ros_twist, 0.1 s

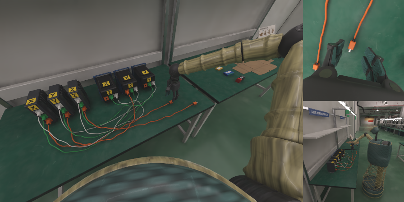R 721 -252 71, 2 -3 -100, 88 48 0, 60. Base. Head -8 47. Camera 129 -11 677, 68 -9 -73, -14 -99 0

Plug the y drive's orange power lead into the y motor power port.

twist: {linear: {x: -0.027, y: -0.020, z: -0.032}, angular: {x: 0.02, y: 0.03, z: -0.14}}
gripper: {position: 0.060}
cmd_vel: {linear: {x: 0.000, y: 0.000}, angular: {z: 0.00}}
head: {pan: 0.00, tilt: 0.00}
